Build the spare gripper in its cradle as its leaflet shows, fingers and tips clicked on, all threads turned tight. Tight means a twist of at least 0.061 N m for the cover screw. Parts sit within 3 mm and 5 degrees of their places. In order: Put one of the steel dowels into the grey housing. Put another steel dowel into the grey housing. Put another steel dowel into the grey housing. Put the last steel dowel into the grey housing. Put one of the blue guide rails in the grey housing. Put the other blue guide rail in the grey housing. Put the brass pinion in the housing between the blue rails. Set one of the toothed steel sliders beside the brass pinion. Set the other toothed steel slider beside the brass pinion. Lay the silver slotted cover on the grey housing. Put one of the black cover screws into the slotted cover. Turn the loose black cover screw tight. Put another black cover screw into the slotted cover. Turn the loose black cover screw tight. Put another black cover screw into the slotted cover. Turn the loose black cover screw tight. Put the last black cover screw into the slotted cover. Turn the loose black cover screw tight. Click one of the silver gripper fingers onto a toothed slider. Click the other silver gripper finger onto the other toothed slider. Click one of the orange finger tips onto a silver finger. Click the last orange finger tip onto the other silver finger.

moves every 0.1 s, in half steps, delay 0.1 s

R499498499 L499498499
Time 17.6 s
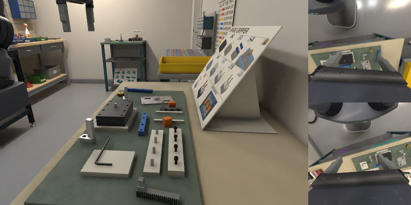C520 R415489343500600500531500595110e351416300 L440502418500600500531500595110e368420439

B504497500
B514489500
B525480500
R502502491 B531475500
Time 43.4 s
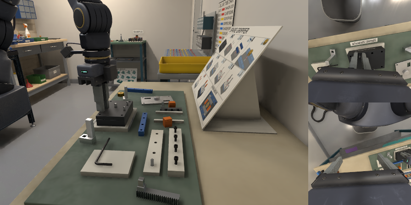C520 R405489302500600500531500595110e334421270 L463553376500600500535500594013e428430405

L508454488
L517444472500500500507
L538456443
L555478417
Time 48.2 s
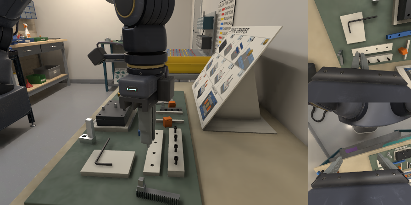C520 R405489302500600500531500595110e334422270 L493548333500600500535500594005e444446381

L440496607
L441496606
L441498606
L441500606
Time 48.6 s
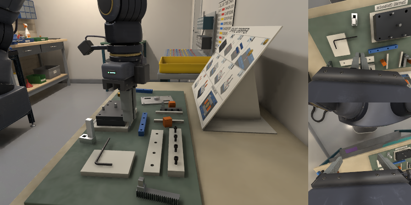C520 R405489302500600500531500595110e334422270 L482548354500600500535500594005e436436395

L438500606
L441498603
L447498592
L455498581
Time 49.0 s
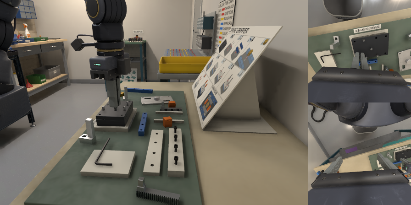C520 R405489302500600500531500595110e334422270 L471548373500600500535500594005e429431405

L465498557
L477498535
L487500518
hold
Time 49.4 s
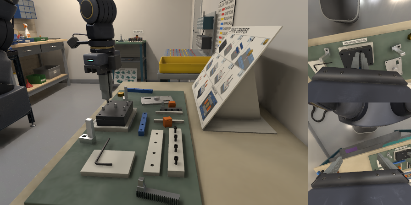C520 R405489302500600500531500595110e334421270 L464548385500600500535500594005e422428412

hold
hold
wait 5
L500504500
L500510500
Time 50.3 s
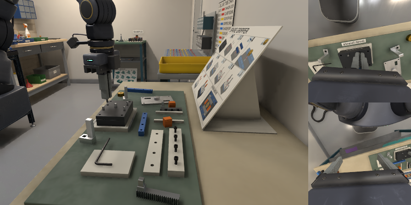C520 R405489302500600500531500595110e334421270 L463548386500600500535500594005e422428412

L500514500
L497514500
L497514500
L497514500
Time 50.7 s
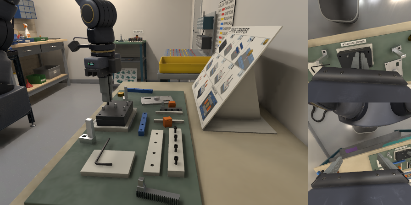C520 R405489302500600500531500595110e334421270 L464550386500600500535500594005e424429411

L500510500
hold
hold
hold
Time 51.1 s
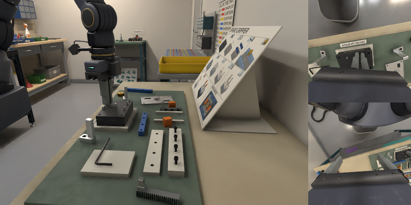C520 R405489302500600500531500595110e334421270 L464552386499600500535500594005e426430410

L497502500500500500510
L497502500500500500508
hold
hold
hold
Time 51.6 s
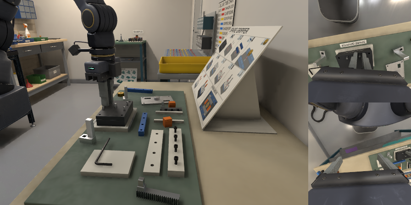C520 R405489302500600500531500595110e334422270 L464553386499600500535500594013e426430410

hold
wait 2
L500484500
L501470499500504500515
L516462491499526499500
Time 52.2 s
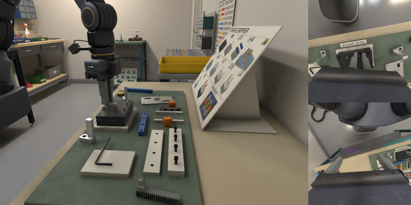C520 R405489302500600500531500595110e334422270 L464551386499600500535500594013e425430411

L536466481500550500500
L558476468500576500500
L570488460500596500500
L575500457500604500500
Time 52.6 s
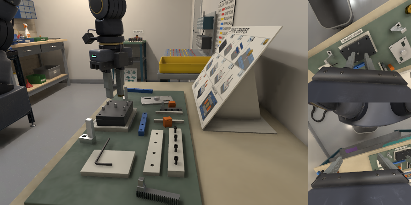C520 R405489302500600500531500595110e334421270 L474545380499600500575500566028e428432412

L577508459499606499500
L567522463499592499500
L555534468499578499500
L533538481500550497500
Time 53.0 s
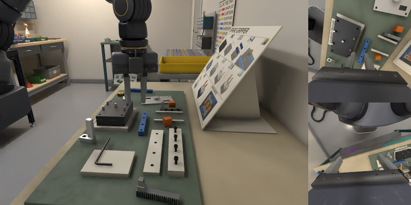C520 R405489302500600500531500595110e334422270 L488548373499600500599501512028e437439411

L514532491500524497500
L501518499
hold
hold
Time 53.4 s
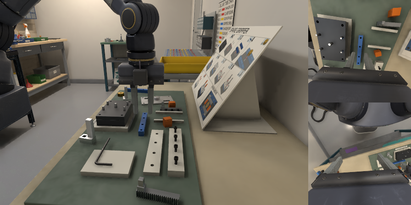C520 R405489302500600500531500595110e334422270 L491554371500600500600500495028e443445409

L499498499
hold
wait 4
L497506500
L497516500
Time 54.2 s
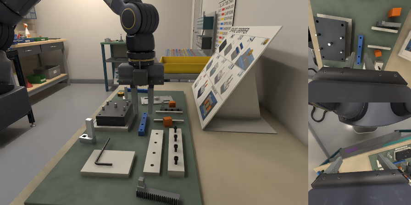C520 R405489302500600500531500595110e334422270 L491554371500600500600500495028e443445409

L496528502e516518500
L499534501e518522500
L497532500
L497522500
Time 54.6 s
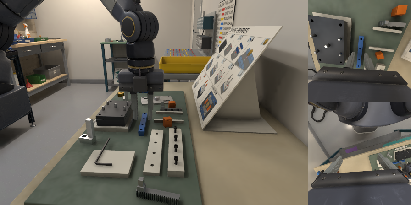C520 R405489302500600500531500595110e334421270 L491560371500600500600500495028e447449409

L497510500
hold
hold
L499498501500500500472
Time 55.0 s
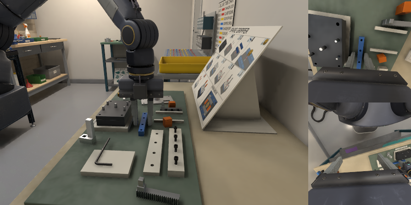C520 R405489302500600500531500595110e334421270 L490562371500600500600500495028e447450409

hold
hold
hold
hold
hold
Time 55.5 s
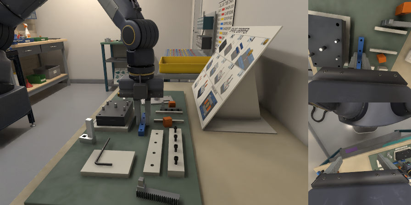C520 R405489302500600500531500595110e334421270 L491562371500600500600500495013e447450409

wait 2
L499486499
L497470500
L490442505
L478424513500502500500
L456434528500504500500
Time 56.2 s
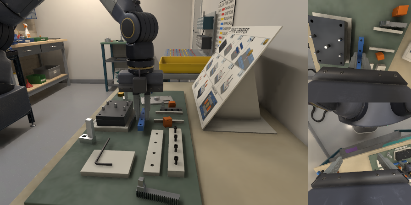C520 R405489302500600500531500595110e334421270 L490556372500600500600500495013e444446410

L440460540501506501500
L444482539499506501500
L462494525
L481500512500502500500
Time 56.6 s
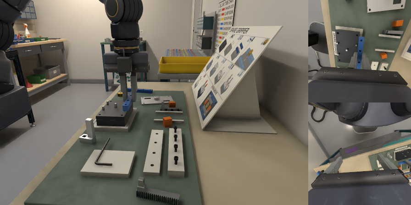C520 R405489302500600500531500595110e334421270 L480547378500600500600500492013e434437416

hold
hold
hold
hold
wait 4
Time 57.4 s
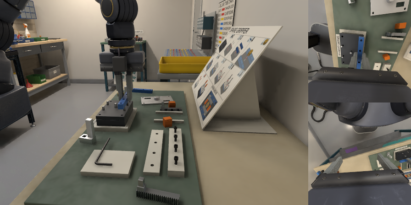C520 R405489302500600500531500595110e334421270 L478547380500600500600500491013e432436417

L497504500
L497510500
L499516501
L500516500
L500516500
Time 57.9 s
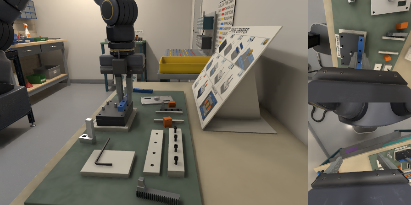C520 R405489302500600500531500595110e334421270 L478549380500600500600500491013e434437416

L497514500
L497510500
hold
hold
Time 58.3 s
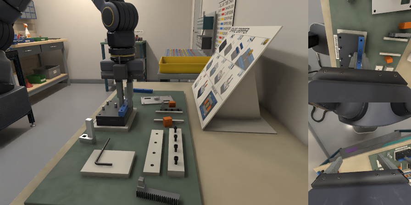C520 R405489302500600500531500595110e334421270 L478552380500600500600500491013e435439416

hold
L500500500500500500510
L500500500500500500508
hold
L497500500
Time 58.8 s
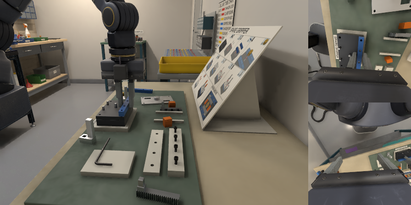C520 R405489302500600500531500595110e334421270 L478552380500600500600500491022e436439416

hold
hold
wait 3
L497486500
L499470501
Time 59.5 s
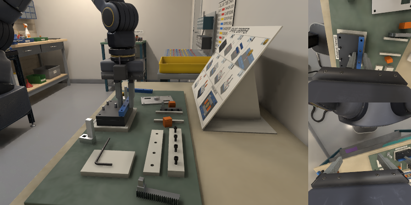C520 R405489302500600500531500595110e334421270 L478552380500600500600500491021e435439416

L499444504500496500500
L500430518500488500507
L502442555500466500500
L506466596500444500500
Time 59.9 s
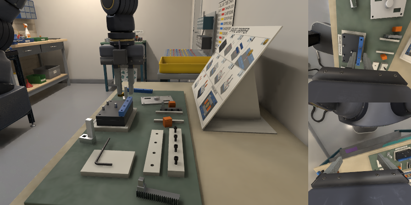C520 R405489302500600500531500595110e334421270 L478541382500600500600500496021e430434418

L506488620500430500500
L506496623500428500500
L506498620500428500500
L506498623500426500500
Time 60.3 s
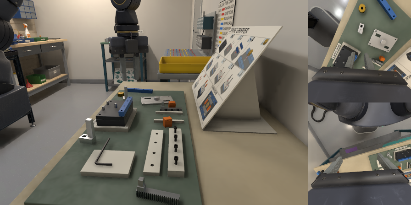C520 R405489302500600500531500595110e334421270 L480539406500600500590500543028e422431423

L506498623500426500500
L504502619500430500500
L506512617501430501500
L505528612501434501500
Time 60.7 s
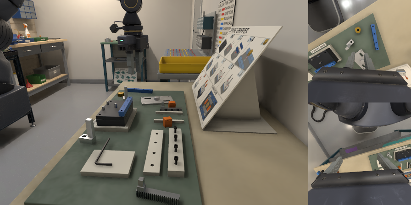C520 R405489302500600500531500595110e334421270 L481539431500600499557501582028e419432428

L502552588500448500500
L501566557501468499500
L500556527501484499500
L501538508
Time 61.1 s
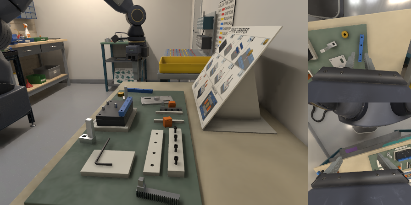C520 R405489302500600500531500595110e334421270 L482550447500600500527500596028e425438432

L499518501
hold
hold
hold
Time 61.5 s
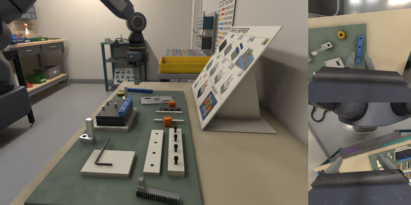C520 R405489302500600500531500595110e334421270 L482554448500600500526500597028e428440433

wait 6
L497498497
hold
hold
hold
L499504499
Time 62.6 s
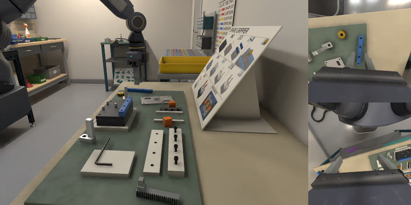C520 R405489302500600500531500595110e335421270 L482554447500600500526500597028e428440433

L497514497
L497528497
L497536497501500501500
L499532499
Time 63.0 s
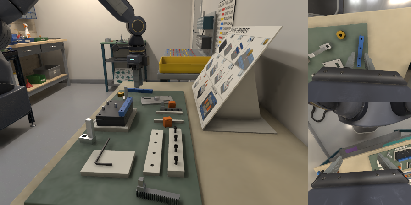C520 R405489302500600500531500595110e334421270 L482558447500600500526500597028e429442433

L499520499e508514509
L497510500
hold
hold
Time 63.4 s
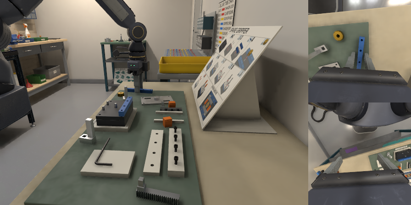C520 R405489302500600500531500595110e334421270 L482562447500600500526500597028e431445435

L499498499500500500472
hold
hold
hold
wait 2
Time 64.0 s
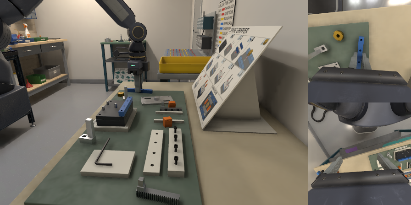C520 R405489302500600500531500595110e334421270 L482562447500600500526500597013e432445435

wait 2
L497486500
L497472500
L497456497
L497444492500504500500
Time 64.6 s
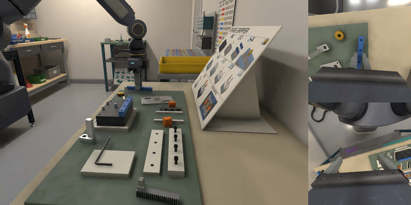C520 R405489302500600500531500595110e334421270 L482559447500600500526500597013e430444434

L491436468500518500500
L481438440500536500500
L471456410500554500500
L467476393500564500500
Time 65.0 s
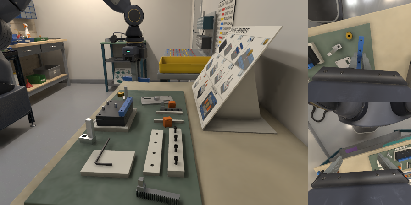C520 R405489302500600500531500595110e334421270 L480547439500600500542500591013e424437431

L465492386500568500500
L463496385500570500500
L465498386500570500500
L465498386499568501500
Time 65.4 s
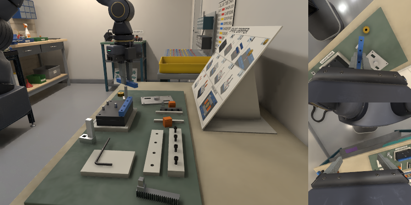C520 R405489302500600500531500595110e335421270 L473546413500600501583499555013e419431425

L463498385499570501500
L465498389500568500500
L467500399500562500500
L471502410500554500500
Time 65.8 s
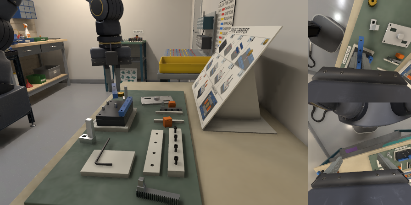C520 R405489302500600500531500595110e335421270 L467546393500600501599500516013e421430422

L479506436500538500500
L488506462500522500500
L493504483497512500500
hold
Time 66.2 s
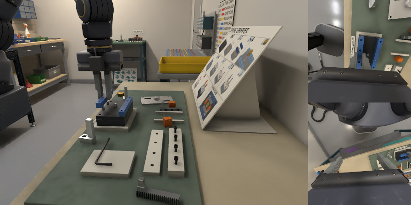C520 R405489302500600500531500595110e334421270 L463547381500600501600500492013e424431418

L497498500500500500500
hold
hold
hold
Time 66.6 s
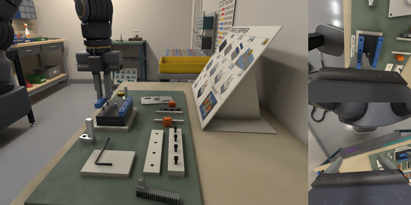C520 R405489302500600500531500595110e334421270 L463547381500600501600500491013e425431418

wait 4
L497506500
L497512500
L497516500
L500516500
L497516500
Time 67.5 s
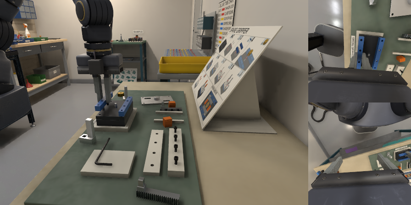C520 R405489302500600500531500595110e334421270 L463549381500600501600500491013e426432417

L497516500
L497510500
hold
hold
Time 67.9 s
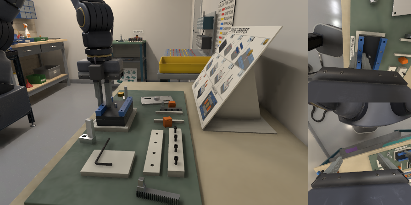C520 R405489302500600500531500595110e334421270 L463552381500600501600500491013e428433416

L497500500500500500510
L497500500500500500508
hold
hold
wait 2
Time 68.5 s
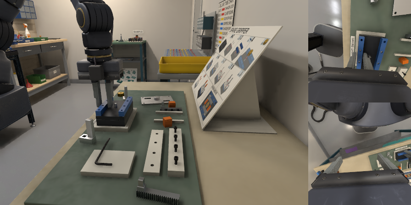C520 R405489302500600500531500595110e334421270 L463552381500600501600500491021e428433416

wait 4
L499500501
L500500503
hold
hold
hold
L499486499
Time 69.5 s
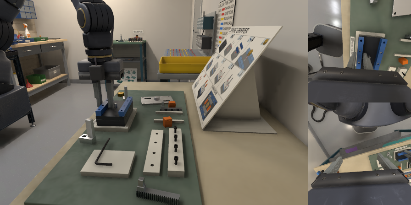C520 R405489302500600500531500595110e334421270 L463553381500600501600500491021e429433417

L497470500
L499444504500496500500
L498430517500486500517
L500442554499454499500
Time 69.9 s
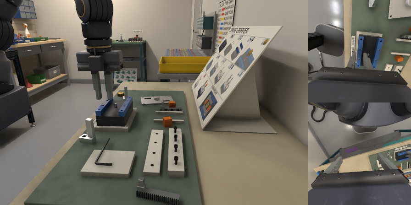C520 R405489302500600500531500595110e334421270 L463545382500600501600500493021e424431418

L501468595500422500500
L501490619499404501500
L505496624499400501500
L505498624500400500500
